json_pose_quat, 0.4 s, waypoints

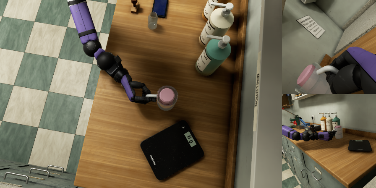R 380 -336 119, 100 5 -3, 5 -100 0, 0, tips 20 63 110, 22 72 124, 6 57 124, -7 27 79, -23 46 102. Base. Camera 372 -548 969, -4 23 -97, 98 18 0
{"arm": {"position": [0.380, -0.336, 0.119], "rotation": [0.018, -0.716, -0.019, -0.698], "gripper": 0.000, "thumb": [0.020, 0.063, 0.110], "index": [0.022, 0.072, 0.124], "middle": [0.006, 0.057, 0.124], "ring": [-0.007, 0.027, 0.079], "little": [-0.023, 0.046, 0.102]}, "base": [0.000, 0.000, 0.000]}

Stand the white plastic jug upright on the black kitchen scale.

{"arm": {"position": [0.380, -0.336, 0.120], "rotation": [0.017, -0.714, -0.020, -0.700], "thumb": [0.027, 0.080, 0.092], "index": [0.021, 0.061, 0.123], "middle": [0.003, 0.047, 0.120], "ring": [-0.010, 0.026, 0.078], "little": [-0.019, 0.040, 0.099]}, "base": [0.014, 0.000, 0.000]}
